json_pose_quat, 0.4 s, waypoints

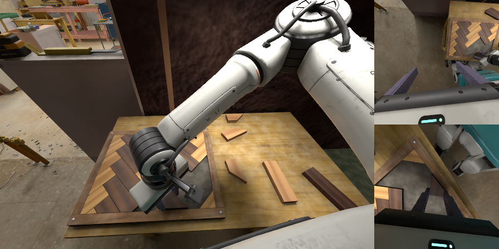R 280 6 44, 0 0 -100, -55 83 0, 45. L 360 377 449, 0 0 -100, 0 -100 0, 128. Base. Head -14 46. Camera 148 -19 490, 67 -17 -72, -24 -97 0
{"right": {"position": [0.280, 0.006, 0.044], "rotation": [0.000, 0.288, -0.958, -0.001], "gripper": 0.045}, "left": {"position": [0.360, 0.377, 0.449], "rotation": [0.000, -1.000, 0.000, 0.000], "gripper": 0.128}, "base": [0.000, 0.000, 0.000], "head": [-0.244, 0.802]}

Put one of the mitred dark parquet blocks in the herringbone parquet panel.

{"right": {"position": [0.279, 0.006, 0.038], "gripper": 0.035}}
